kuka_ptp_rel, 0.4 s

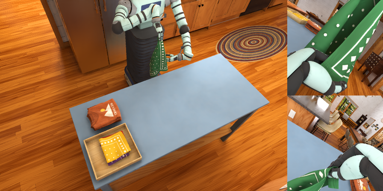R joints 88 54 -50 123 107 -139 148, 482 -121 1181, 24 6 -97, 92 -32 21, 0, tips 13 36 105, 17 44 106, 4 39 105. L joints 50 14 -31 53 147 -97 21, 446 -37 941, -83 -53 -17, -54 84 0, 20, tips 13 -23 104, 18 -55 105, 3 -56 105. Torso joints 281. Base. Camera 1439 -755 2098, -50 27 -82, 44 90 3

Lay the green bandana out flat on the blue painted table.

R: PTP_REL {A1 0.05, A2 -0.01, A3 -0.03, A4 0.01, A5 0.04, A6 -0.02, A7 0.05}
L: PTP_REL {A1 1.36, A2 0.14, A3 0.27, A4 -0.92, A5 0.66, A6 -0.48, A7 0.77}
L: GRIP(20.1)
